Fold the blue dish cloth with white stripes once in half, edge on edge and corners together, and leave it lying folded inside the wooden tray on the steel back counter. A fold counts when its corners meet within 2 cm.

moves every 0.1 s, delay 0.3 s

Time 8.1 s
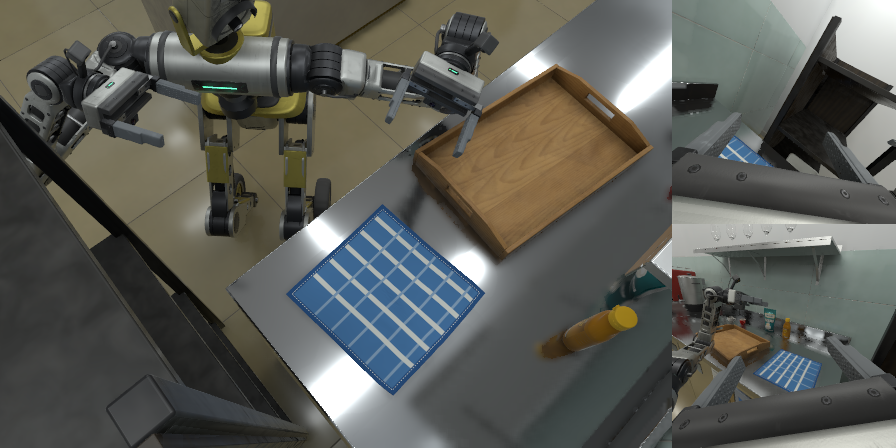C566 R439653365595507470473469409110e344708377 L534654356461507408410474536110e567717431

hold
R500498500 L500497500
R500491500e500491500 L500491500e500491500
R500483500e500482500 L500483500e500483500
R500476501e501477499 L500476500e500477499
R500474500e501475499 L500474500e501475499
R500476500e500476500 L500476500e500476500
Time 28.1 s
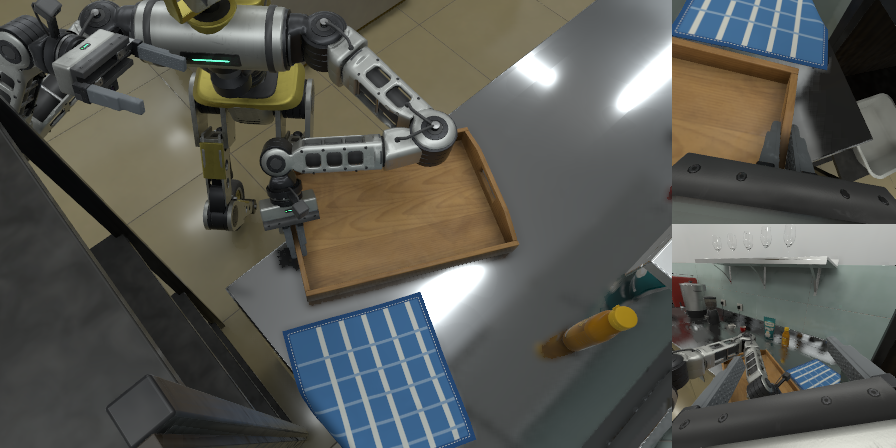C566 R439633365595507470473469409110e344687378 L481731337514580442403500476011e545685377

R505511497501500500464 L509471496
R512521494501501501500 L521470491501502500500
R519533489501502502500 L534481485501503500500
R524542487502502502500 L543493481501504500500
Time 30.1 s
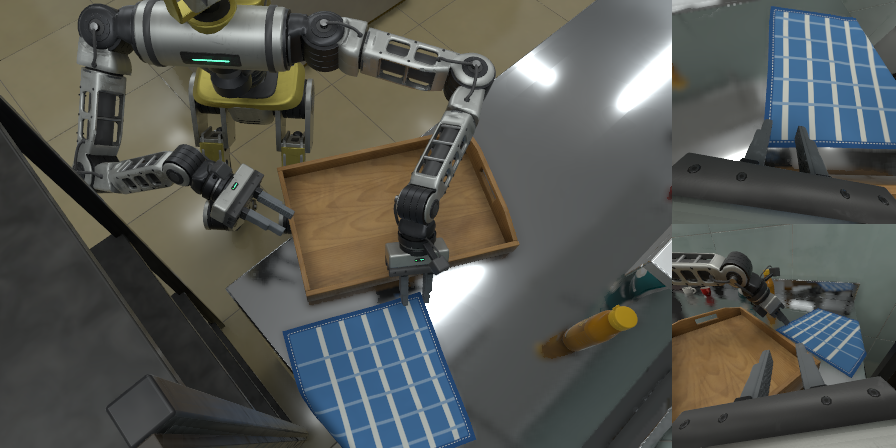C566 R479705341585531457461482410032e372723381 L540730311506582443401500489032e566681409

R505507490512511510500
R505507489512511510500
R504507487512511509500
R504508483512510509500e523477490
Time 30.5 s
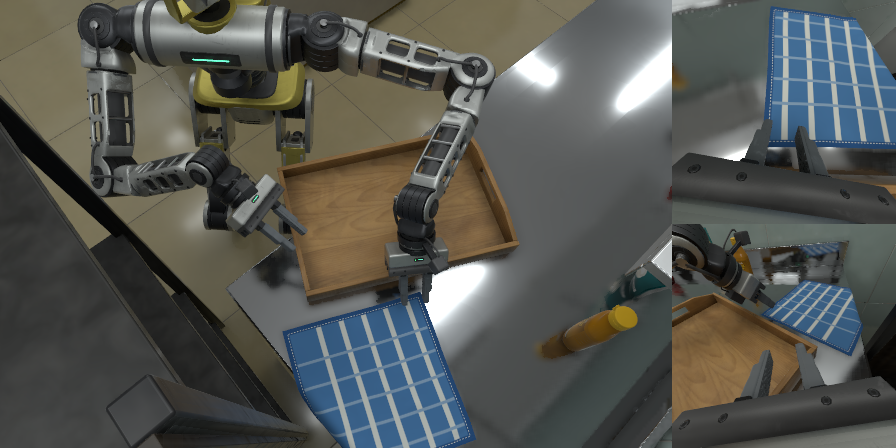C566 R483711335572550452448492415032e383720378 L540730312507582443401500489032e566681409

R503510473511509509500e517469488 Le500497499
R501512462509508507500e516470490
R498513454505505504500
R496514450
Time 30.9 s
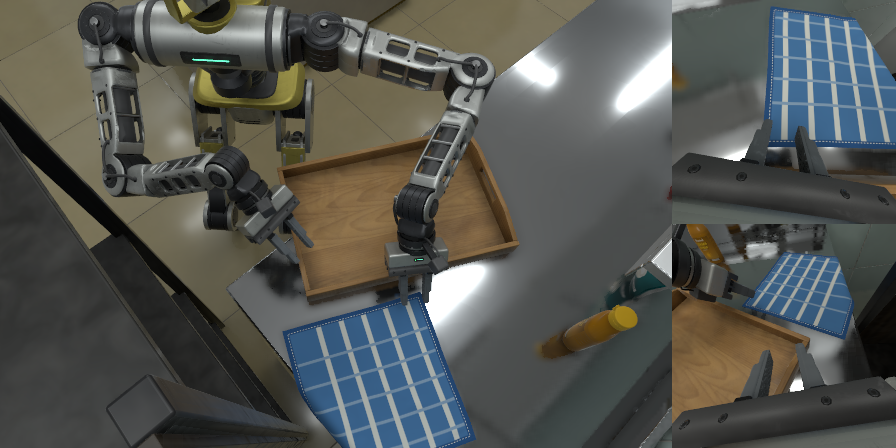C566 R485714330556568452436498423032e393712374 L540730312507582443401500488032e566682409

R495518449
R495521453
R496522464
R497518475
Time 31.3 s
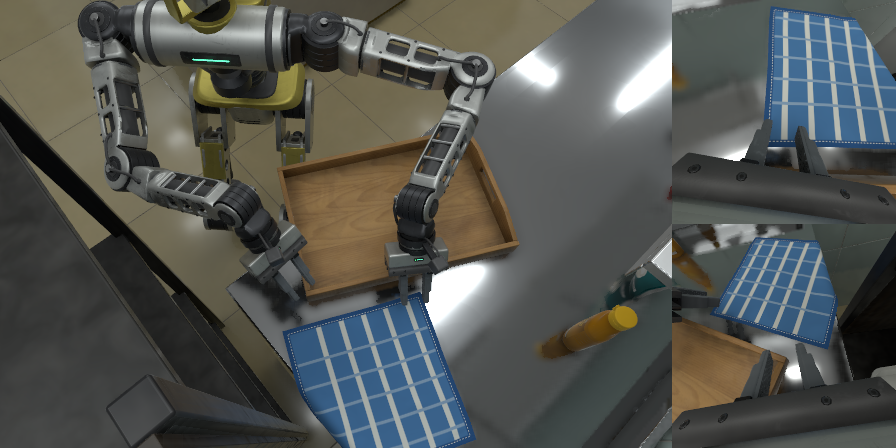C566 R484720311547576455430500428032e400701371 L540730312507582443401500488032e566681409

R498511487
hold
R500500499
hold
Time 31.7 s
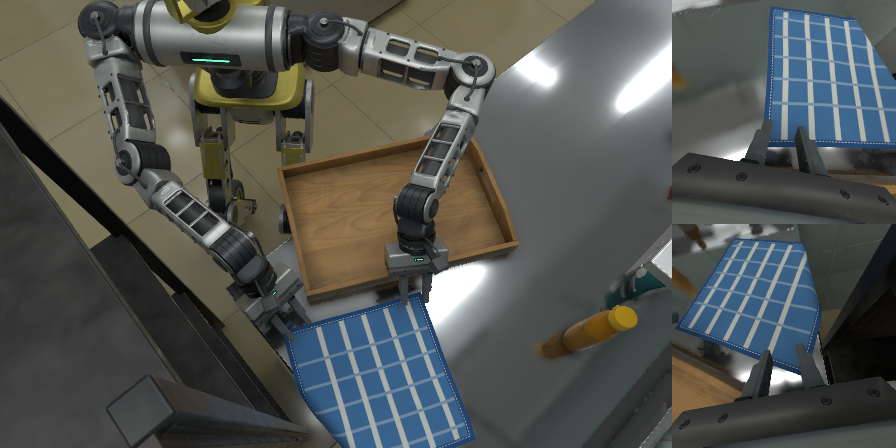C566 R483729296547576455430500428032e407697371 L540730312507582443401500488032e566681409

hold
hold
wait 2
L499500500
hold
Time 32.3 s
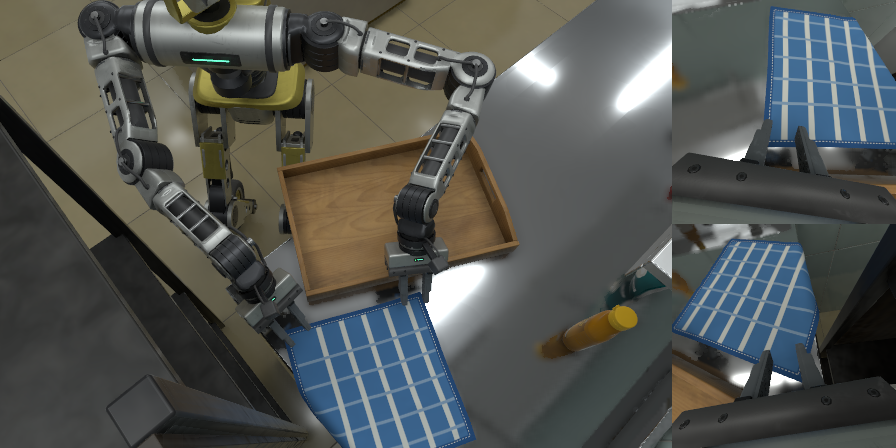C566 R483730294547575454431500428032e407697372 L540730312507582443401500488032e566681409

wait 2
R500510500 L499510498500501500500
R500519500500501500500 L499519497
R500520500 L499520498
R500515500 L500515500
R500510500 L500510500
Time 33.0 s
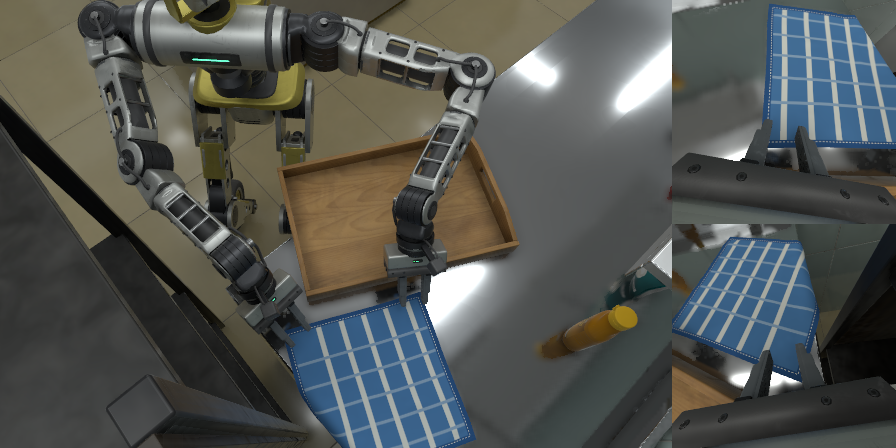C566 R482732294547575454430500428032e407697372 L539733311506582443401500489032e565681408

R500508500 L500508500
hold
hold
hold
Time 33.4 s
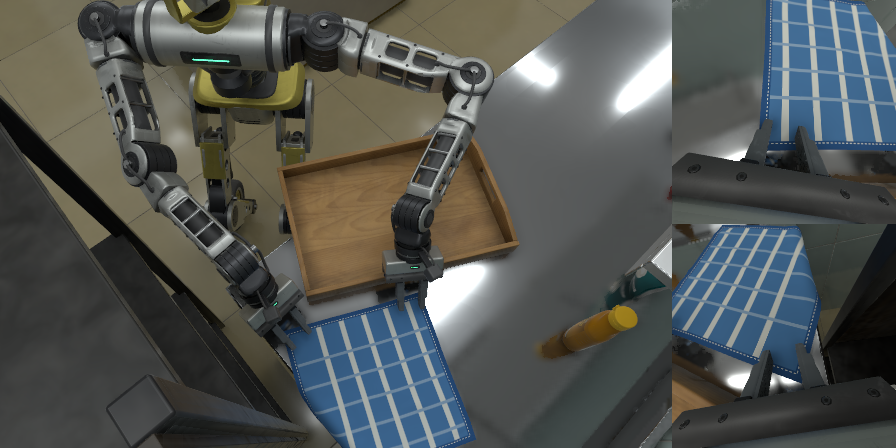C566 R483738294547575454430500429032e408700373 L539739311506582443401500489032e565682407

R500501500 L500502500
R500502500
R500503500 L500503500
R500505500 L500504500501500500500
R500506500
hold
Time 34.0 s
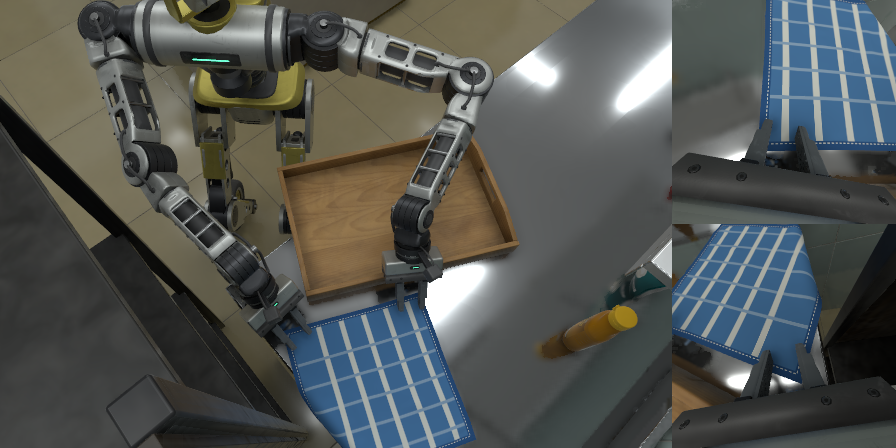C566 R483739294547575454430500429032e408701373 L539739311506581442401500489032e565683407

hold
R500506500501500501490 L500504500501500500490
R501506502501500501490 L498505500501500500490
R502506503501500501490 L496505500501500500490
R503506504501500501490 L494505500501500500490
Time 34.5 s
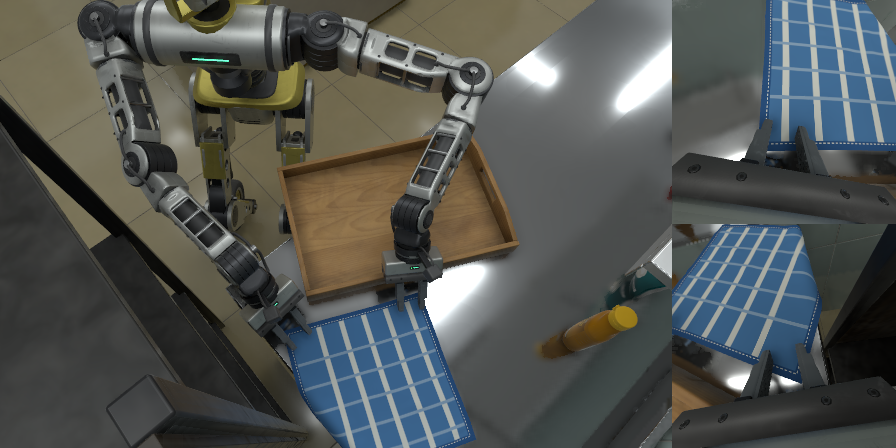C566 R483739294547575453430500429032e408701373 L539739311506582442401500489032e565683407

R503506504501500501494 L495505500501500500494
R504506504501500501494 L494505500501500500494
R502506503 L495505500
R501506502501500501495 L497505500501500500495
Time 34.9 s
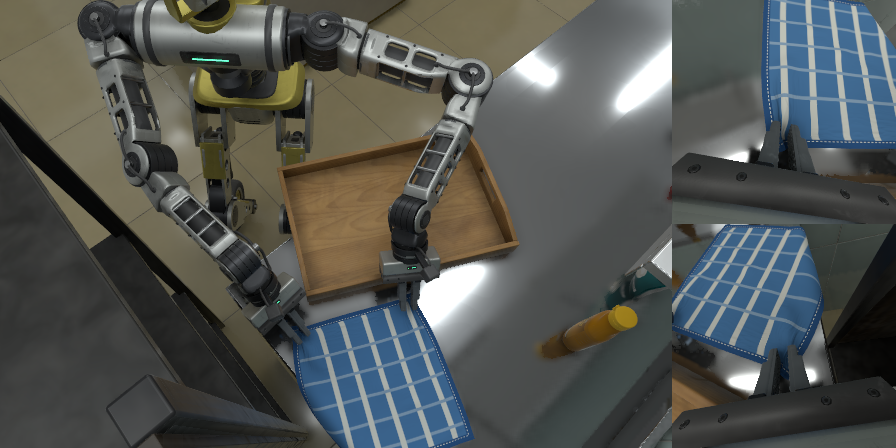C566 R484739296548575454430500428012e408701373 L537739311506581442401500489012e565683406

R500506501
hold
hold
hold
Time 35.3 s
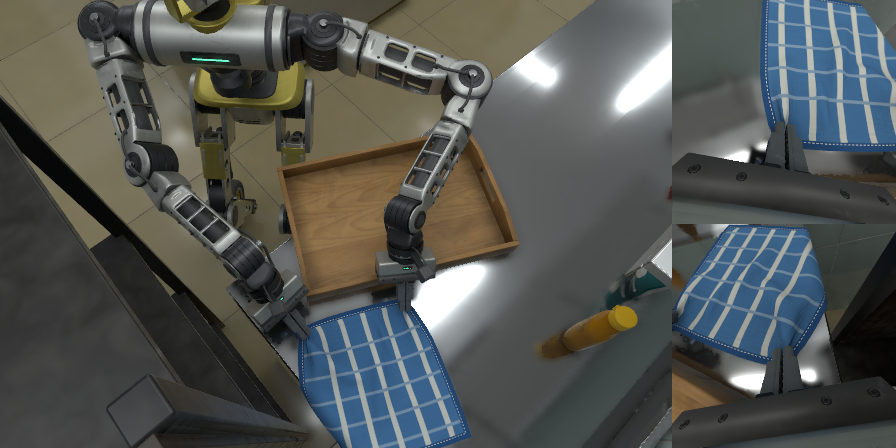C566 R485739297547575453430499428001e408702373 L536739310507581442401500489002e564683406

hold
hold
R500495502 L500494501
R501483503502500501500 L501482503500501500500
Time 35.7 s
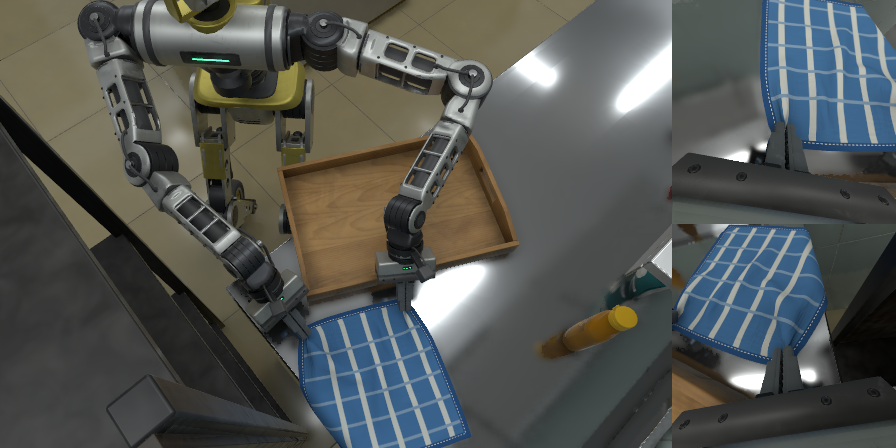C566 R485739297547575453430499428001e408702373 L536739310507581442401500489002e564683406

R503466504502500501500 L503465503497501500500
R504456506 L503455506496501500500
R504453507 L504453507496500500500
R504453508e498474494 L504454508497500500500
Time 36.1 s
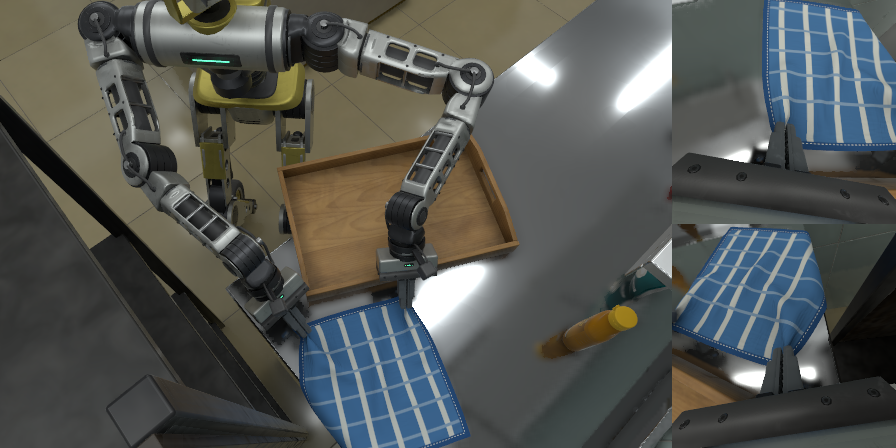C566 R485734297547576455430500428001e408701373 L536734311506581442401500490002e565682407

R505453510 L505454510497500500500
R505454512500501499500 L505454512497501500500
R506455514499501498500 L506454513497501500500
R506455514498500498500 L506455514497500499500
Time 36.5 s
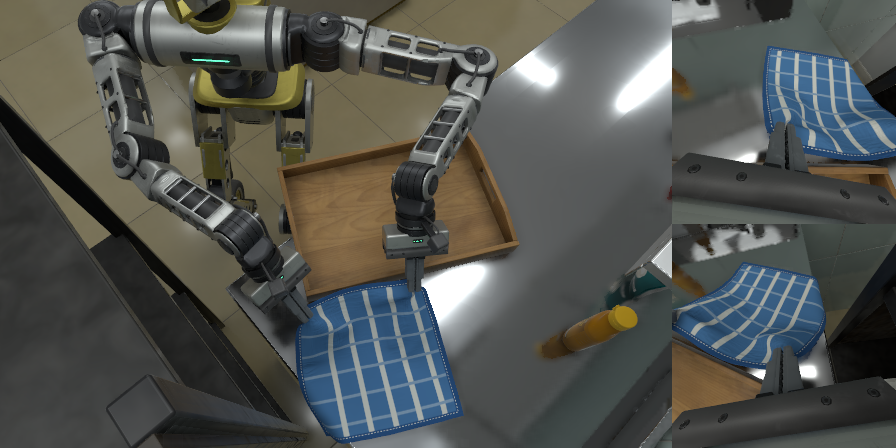C566 R487714301546576455430500428001e408691370 L538714314506578437400500490002e567679412

R506455515498500498500 L506455515497500499500
R507456516498500498500e499473500 L507456516497500500500
R507457518498500498500 L507457517497500500500
R506458520498500498500 L507458519497500500500
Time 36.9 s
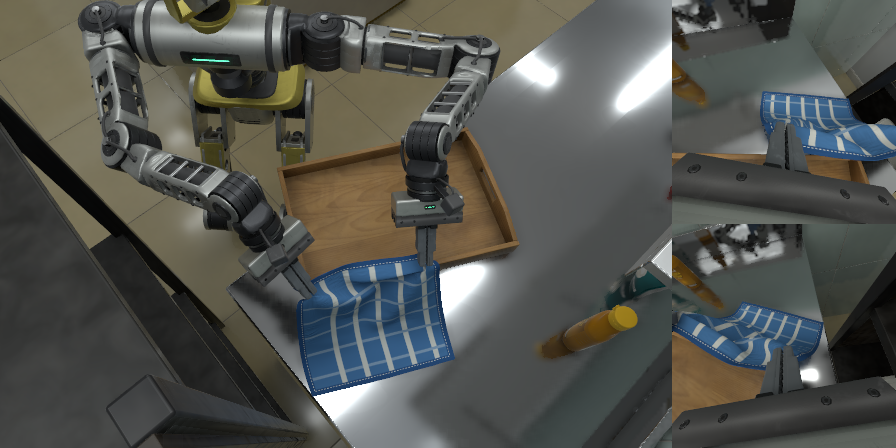C566 R489695307548575454430501429001e407682369 L540694320506575434400500491002e568677417

R507460525498500498500e497475503 L507460524497500500500
R508464530498500498500e496475503 L508464529497500500500
R507471535 L507471534497501499500
R506478540499501499500 L507478538497501499500
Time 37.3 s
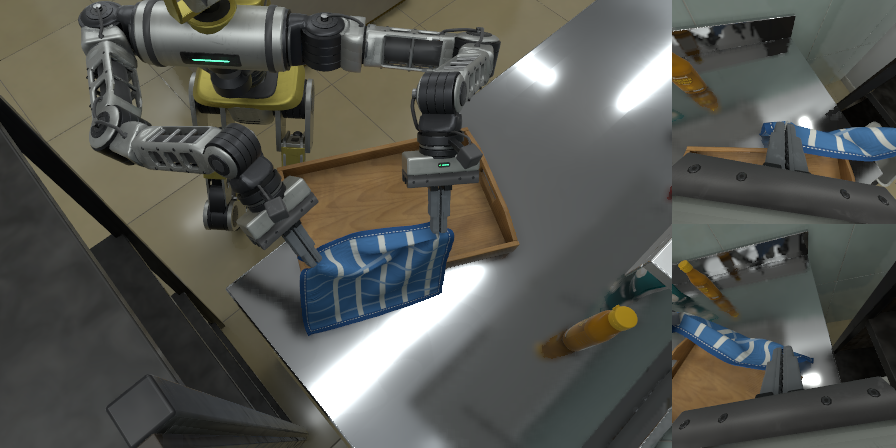C566 R492676315550572451430501429001e407671370 L543676328506572430400500491002e568676419

R506484543499501498500e493484502 L507484542497501500500
R505488545 L506488545497500500500
R503494546500500500500e498491502 L503493546498500500500e500514528
R502499547500500500500e500494501 L502499546498501500500e498517528
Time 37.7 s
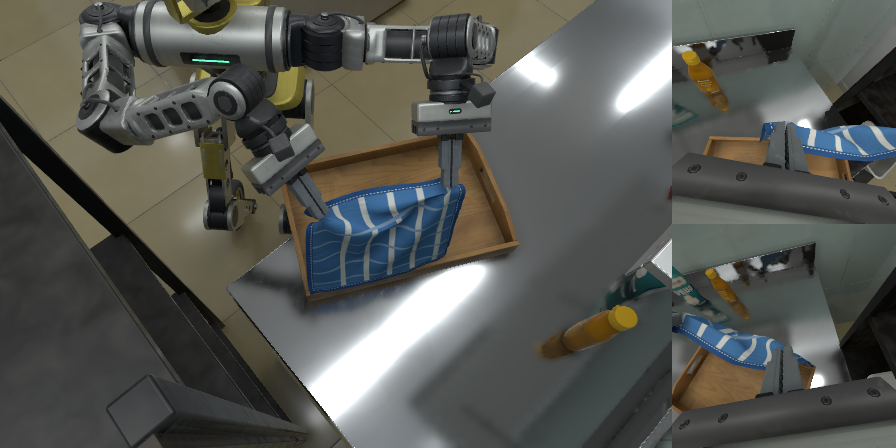C566 R495664331551569449429500430001e406663371 L546664344506568427400500492002e569677427

R499505547e496490502 L499506545
R496511545501500501500e494487503 L496511544499501500500
R495514538502501502500 L495512538
R495512530 L496511530
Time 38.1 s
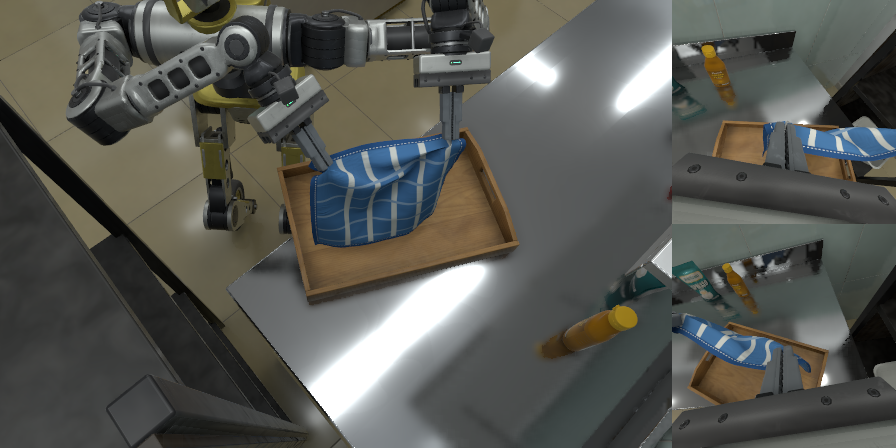C566 R496662351552568448429501430001e404658372 L547662363505565424400500493002e569683439

R497509522501500501500 L496510521500500500500
R497506515 L497507514e493507517
R499503508 L499503507e496502512
hold
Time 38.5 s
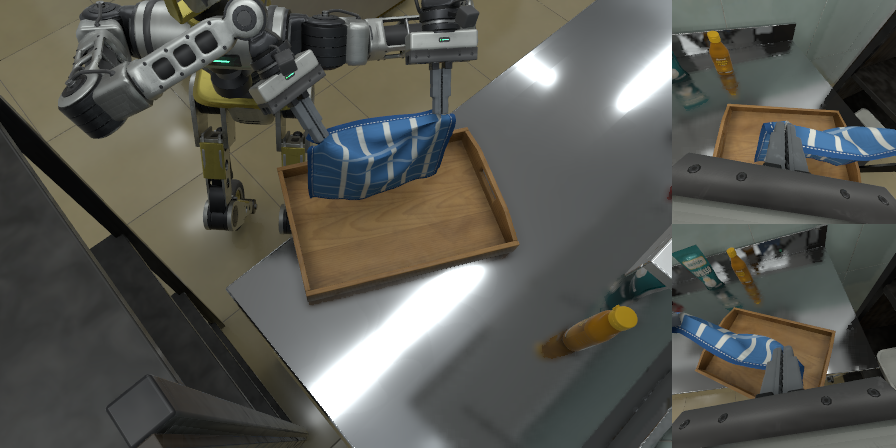C566 R494667366550570449428501431001e403654372 L545667379505564423400500493002e566691451

L500500500
R500500500
hold
hold
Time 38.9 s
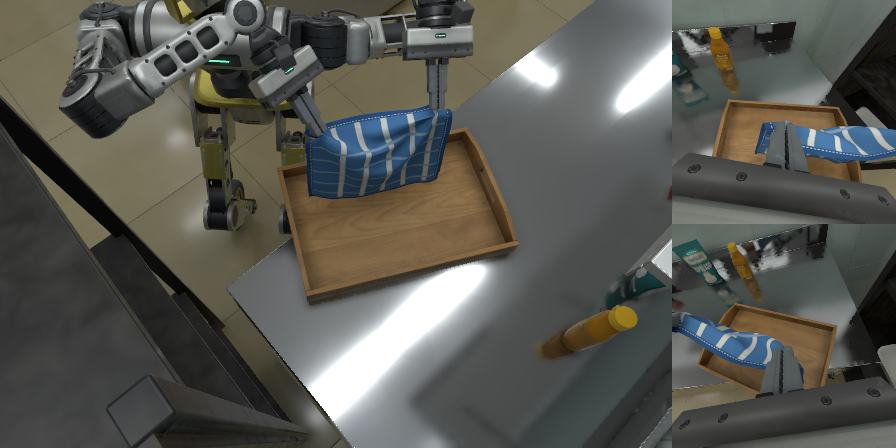C566 R494668369550570449428501431001e403654373 L545668381505564423400500493002e564693456

hold
hold
hold
hold
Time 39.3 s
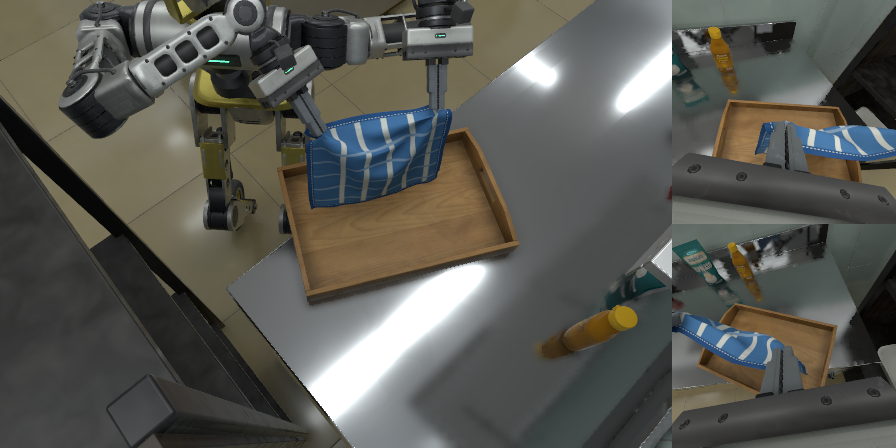C566 R494669369550570449428501430001e403654373 L545668381505564423400500493002e564693456

hold
hold
hold
hold
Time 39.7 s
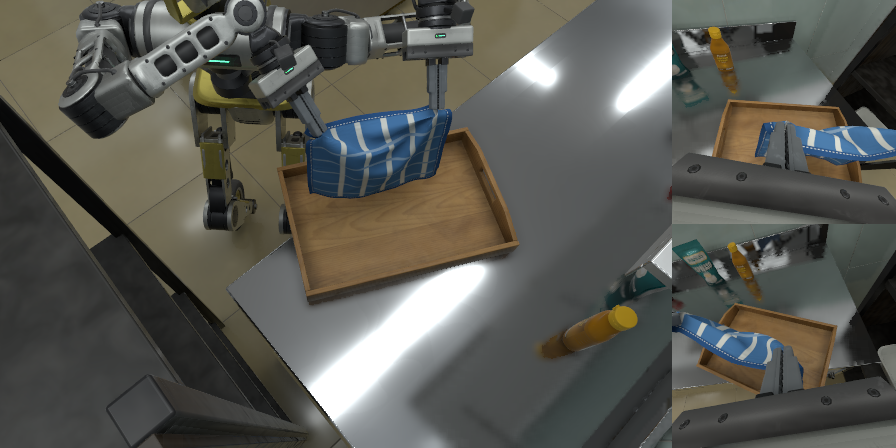C566 R494669369550570449428501430001e403654373 L545668381505564423400500493002e564693456

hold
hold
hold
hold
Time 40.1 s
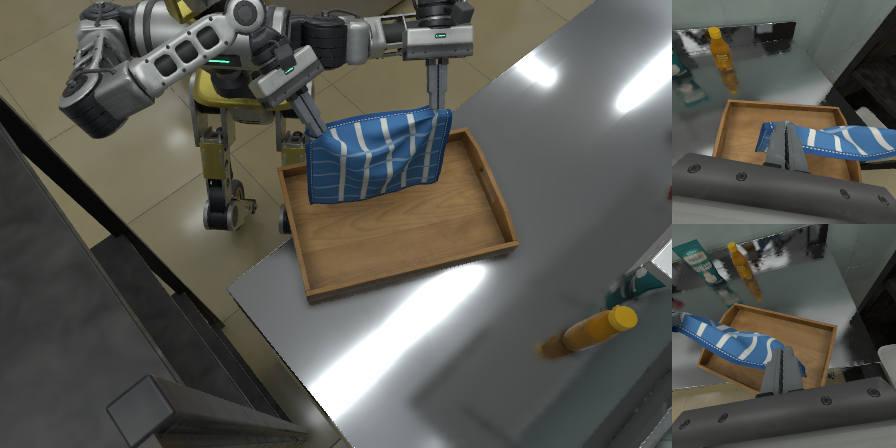C566 R494669369550570449428501430001e403654373 L545668381505564423400500493002e564693456

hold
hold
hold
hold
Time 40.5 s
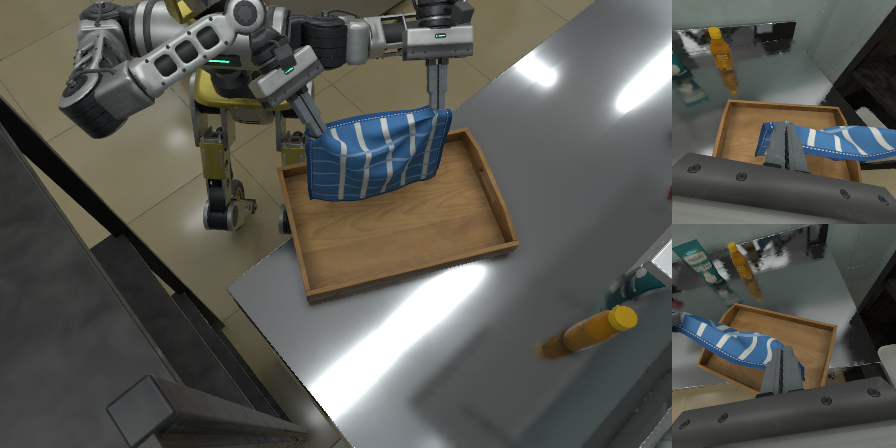C566 R494669369550570449428501431001e403654373 L545668381505564423400500493002e564693456

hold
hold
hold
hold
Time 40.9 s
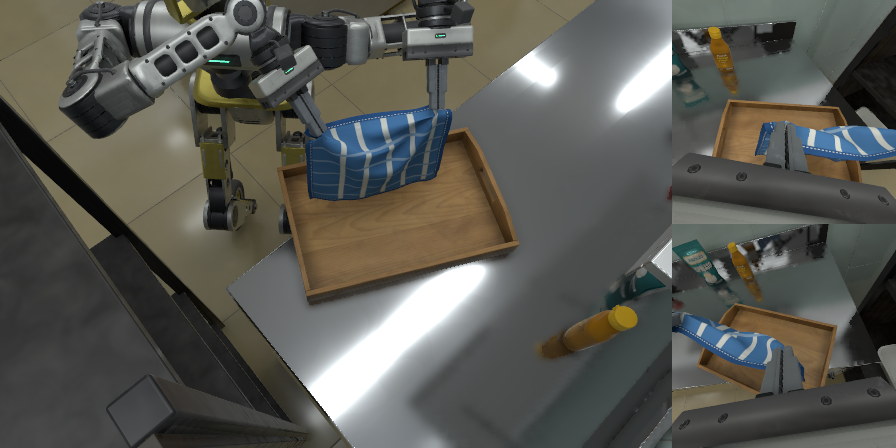C566 R494669369550570449428501431001e403654373 L545668381505564423400500493002e564693456

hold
R501506495501500501500 L501507496
R503514490501500502500 L503514490
R505521484 L504521484501500500500
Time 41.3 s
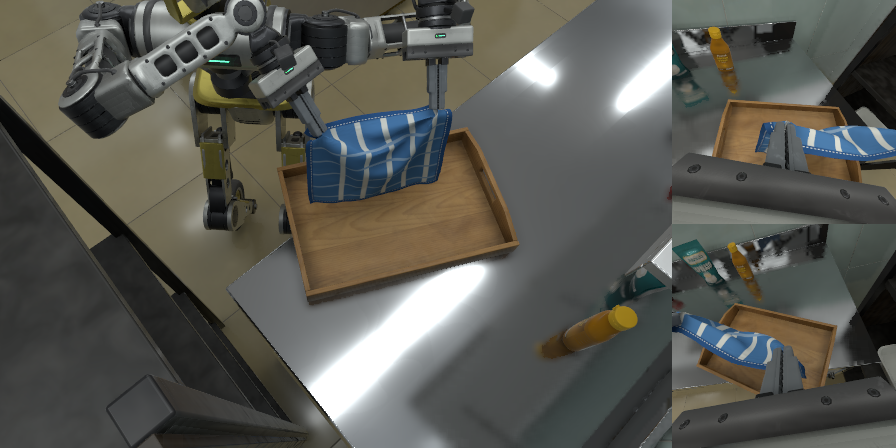C566 R494669369550570449428501431001e403654373 L545668381505564423400500493002e564693456

R506524479501500501500 L506525479
R506525476 L506526476501500500500
R506526475 L506525476502500500500e500502501
R506526475 L506525476502500500500
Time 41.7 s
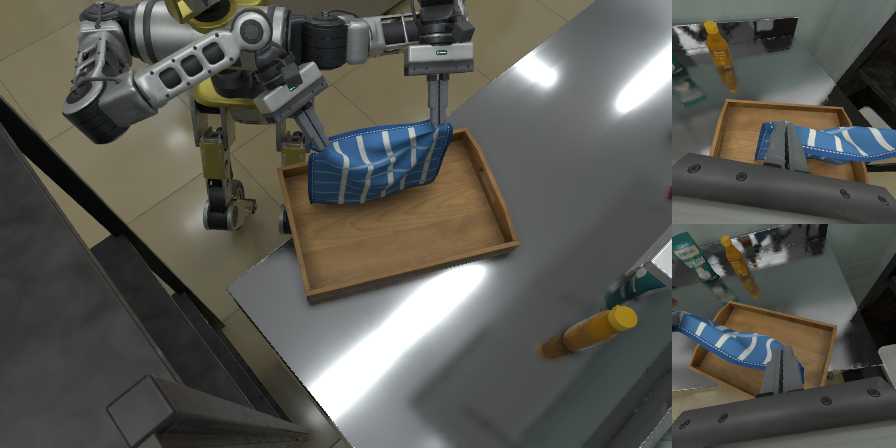C566 R495675364548572450428500430001e403657372 L546675376505565424400500493002e563695459

R506525476 L506525476501500500500
R506526477 L506526477501500500500
R505527477 L505527477502500500500
R505527478 L505527477
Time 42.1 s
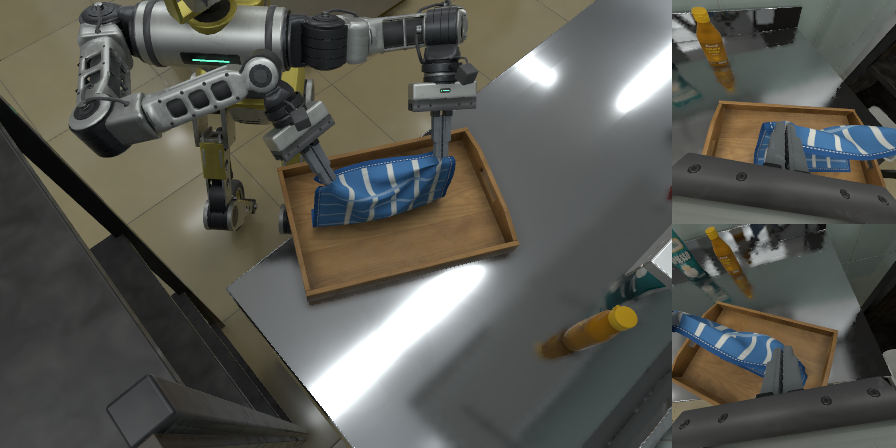C566 R498686353548572450428500431001e403664370 L549686366505567426400500493002e562695460

R505526479 L506526479502500500500e503497492
R505521483 L505521483
R503515487 L503515487
R501508494 L501509494
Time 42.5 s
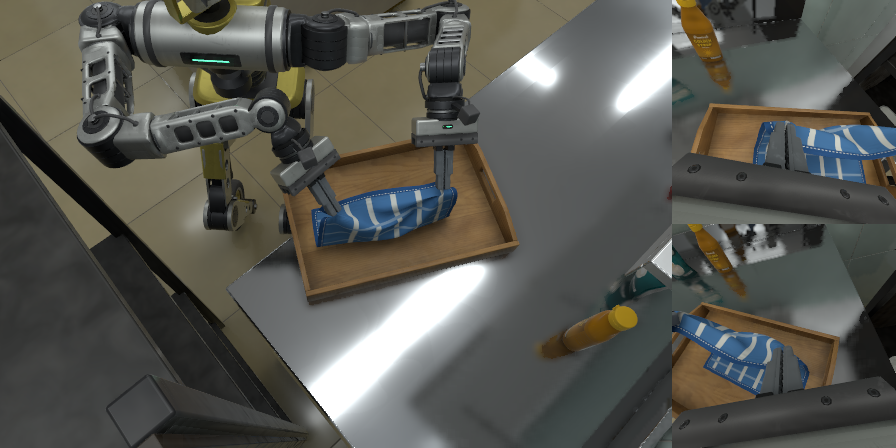C566 R500698343548572450428500431001e403671369 L551698356505569427400500493002e563693459

hold
R500500500
hold
hold
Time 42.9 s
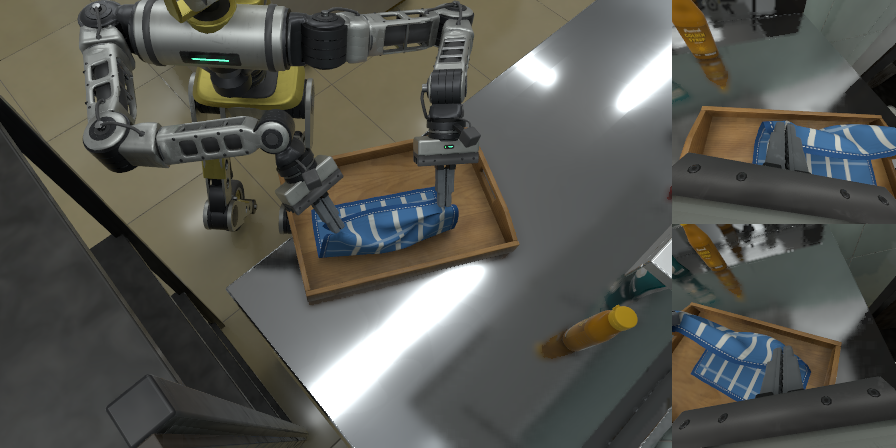C566 R501703339548572450428500430001e404674368 L553703351505569428400500493002e564692456

hold
R500507504501500501500 L500507503502501501500
R499516510502500502500 L499516507503501501500
R498525516503500503500 L499524511504502500500
R497529520505501504500 L498528515505503500500
R497529524505501505500 L497529520506503500500e491506518
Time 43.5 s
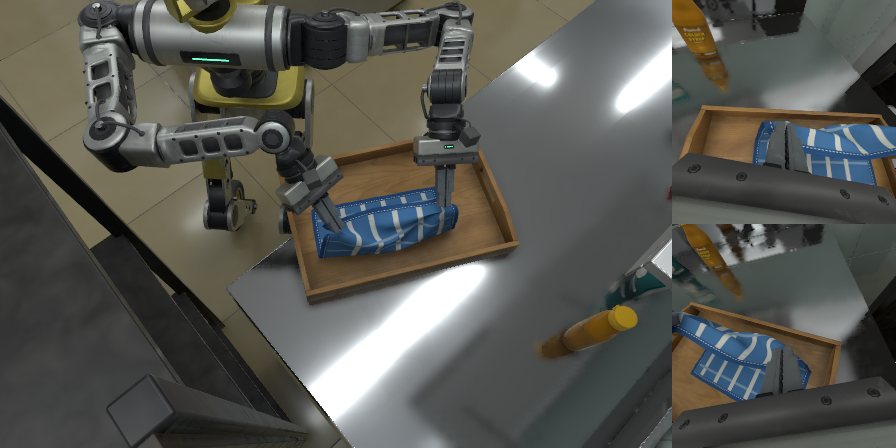C566 R501704339548573451428500431001e404675368 L552704352504570429400500494002e564692457

R496526528505500506500 L495526524506503500500e489508520
R494523531506500506500 L494523528506502500500
R493522531506500505500 L494522530507502500500
R494524529506500505500 L494524529507502500500
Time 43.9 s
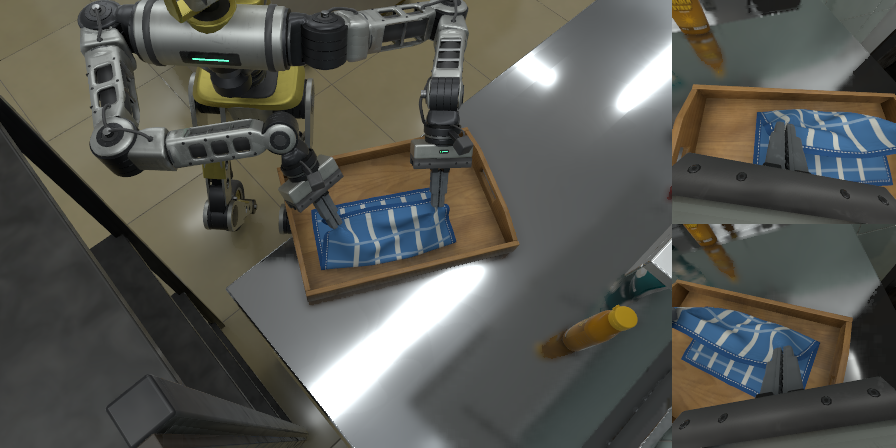C566 R500716348543578455427500431001e405679369 L552715358502575434400500497002e561693463

R496526524505500505500 L495526524507502501500e488502517
R498525512504500504500 L498526512506501500500
R500523501503500503500 L500523501
R501518494 L501517495502500500500
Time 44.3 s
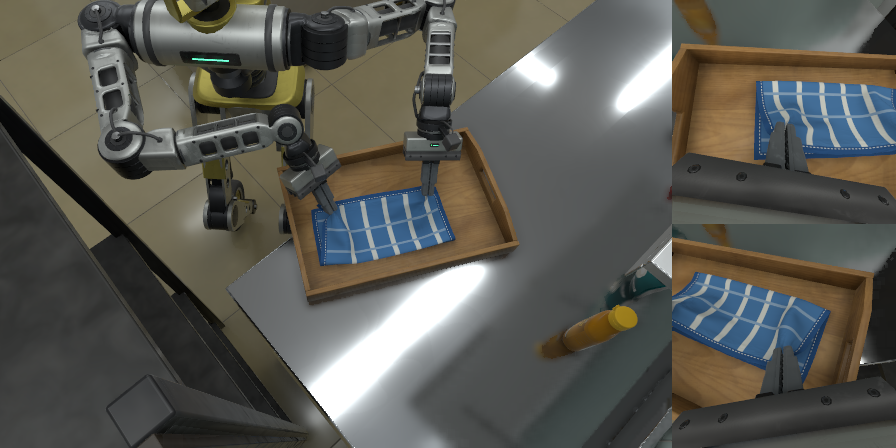C566 R498726360537585461428500431001e406682369 L549725370500581441400500500002e555694473

R501512494 L501511495
L500506497
R500502498
hold
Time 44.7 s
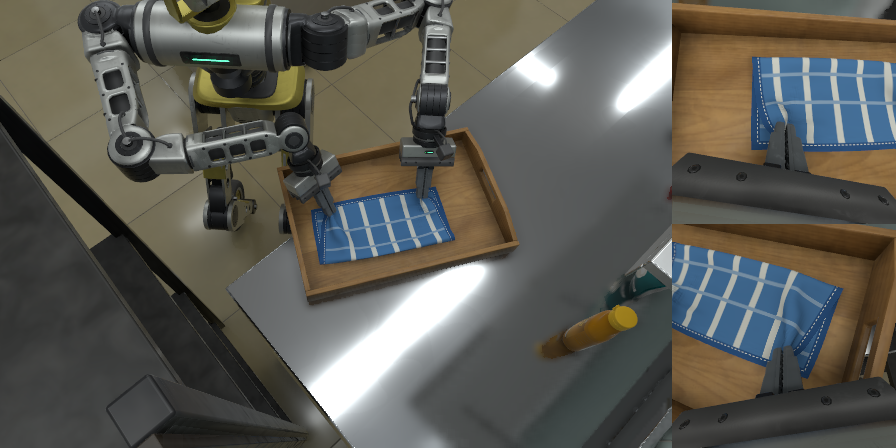C566 R497735363533588465427500431001e408687370 L549735373499584446400500501002e555694474

hold
R498500498500500500530 L503500500500500500530
R496500496 L506500500
R494500494 L508500500
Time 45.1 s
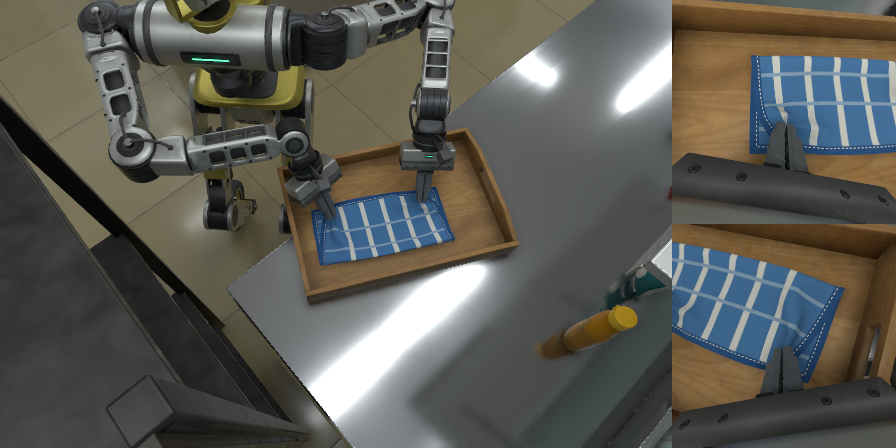C566 R498737362533588465428500431001e408687370 L549736372499584446400500501002e555694473

R493500494 L510500500
R492500492 L512500500
R491498491 L513499500e499503501
R494488494 L508493500e500502500
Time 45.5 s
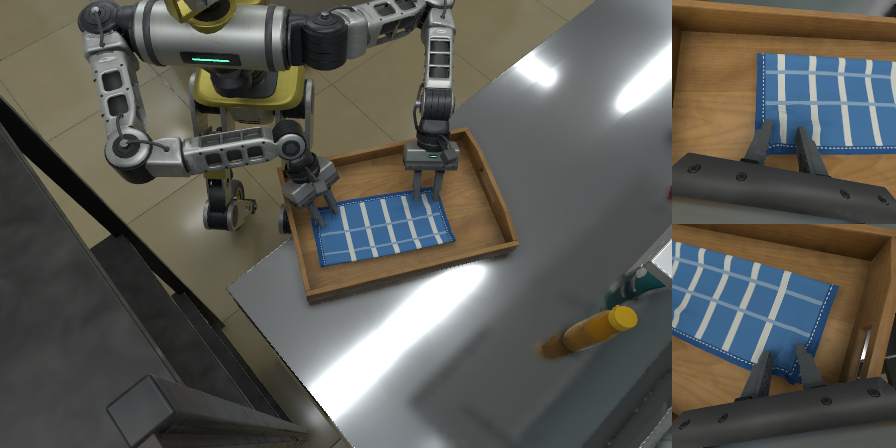C566 R496737360533588465428500431031e406687370 L551736372499584446400500501032e555694474

R498476498 L503485500e501500499
R501462500499500499500 L499477500e502499499
R502452500499499499500 L498471499e504497494
R503448500498499498500 L495470496e507496490
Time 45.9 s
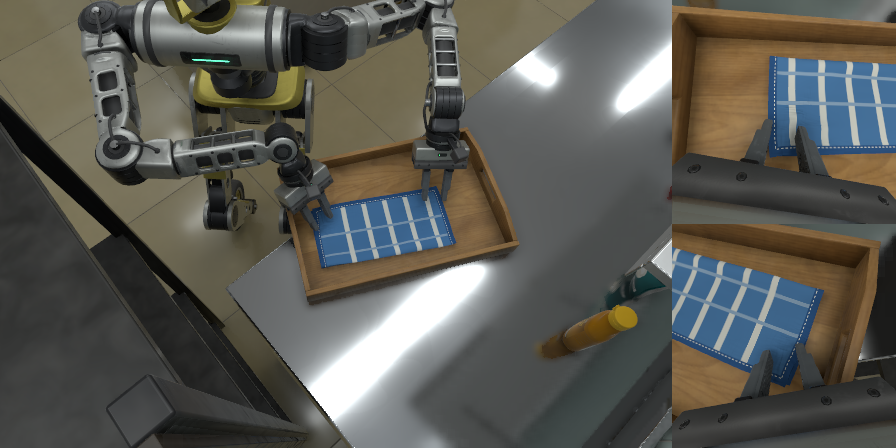C566 R493733357533588465428500431031e403686368 L555735372499584446400500501032e555694474

R504447500497498497500 L492471493
R505448500496498496500 L489473491
R505448500496498496500 L488475490
R505448500496498496500 L489480491
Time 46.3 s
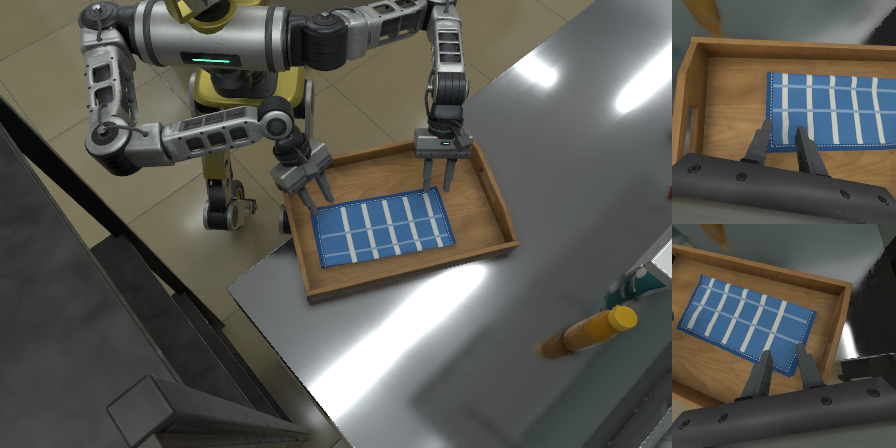C566 R494713357536586464428500430031e403677368 L554722371499584446400500501032e557693471

R505447499496498496500 L492485494
R505447499496498496500 L496492497
R504447499496498495500
R502447499495498494500
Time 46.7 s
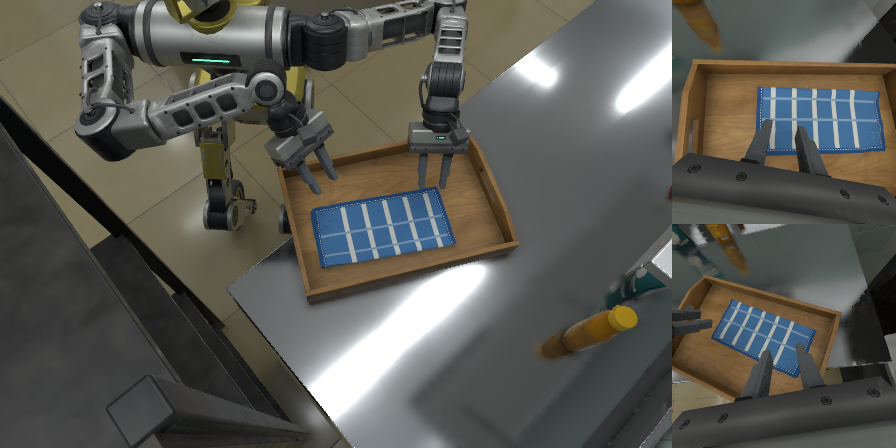C566 R496690357542581460431500428031e404667369 L549713367499584446400500501032e561690465

R500447497494498494500
R497447496493498493500 L500500500
R495447495492498491500
R494447495492498490500
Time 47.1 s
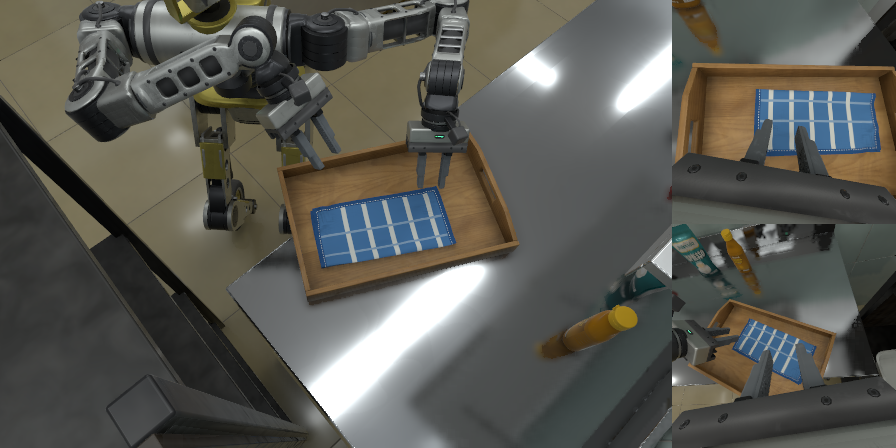C566 R497668357549575456433500426031e404656372 L549711367499584446400500501032e562689463

R494448495492498491500e493487504
R495457496493498493500 Le500503500
R496470497495498495500
R498485498498499497500
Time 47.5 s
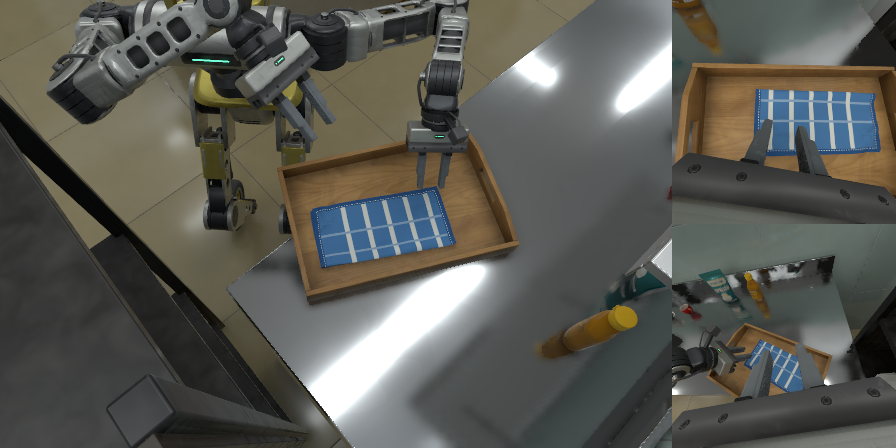C566 R495645355559563450435500424031e401648375 L549711367499584446400500501032e562689463

R500495500
hold
hold
hold
